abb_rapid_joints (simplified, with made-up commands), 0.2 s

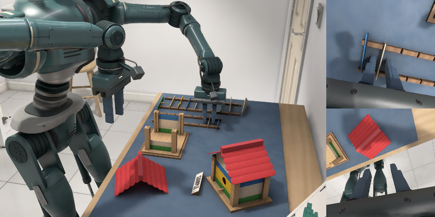R joints 127 54 -120 126 -72 79 -115, 356 -211 1079, 0 0 -100, 0 -100 0, 40. L joints 86 44 -112 90 -94 65 -32, 484 243 870, 1 0 -100, -99 -17 -1, 20. Torso joints 454. Base. Camera 813 -945 1513, -36 82 -44, 92 39 -1
T_ROB_R: MoveAbsJ [126.5,54.1,-119.6,126.0,-72.5,79.3,-115.2], v10, fine, tool0;
T_ROB_R: g_MoveTo 39.8;
T_ROB_L: MoveAbsJ [86.2,43.8,-112.3,90.4,-93.6,65.0,-32.2], v10, fine, tool0;
T_ROB_L: g_MoveTo 19.9;
Set_torso [454.0];
Set_base [0.0,0.0,0.0];

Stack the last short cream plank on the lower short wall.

T_ROB_L: MoveAbsJ [85.7,43.5,-112.4,90.0,-93.9,64.5,-32.2], v30, fine, tool0;
Set_base [-0.1,0.1,0.0];
